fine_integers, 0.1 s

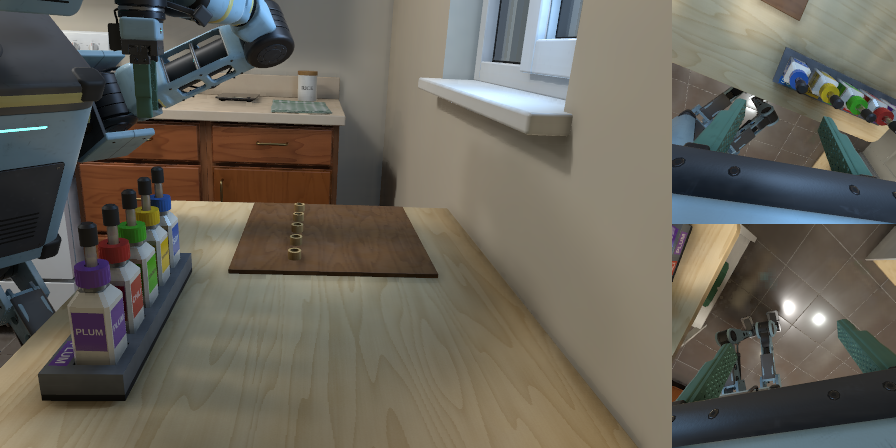R 358 -279 1041, 0 0 -100, 0 -100 0, 110. L 358 156 1057, 0 -1 -100, 77 -64 0, 79. Base. Camera 1062 -317 1153, -56 76 -32, 80 60 4
35791,-27925,104108,-31414,2,-7,11000,35794,15589,105722,28420,13281,-87,7947,0,0,0

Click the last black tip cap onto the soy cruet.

done
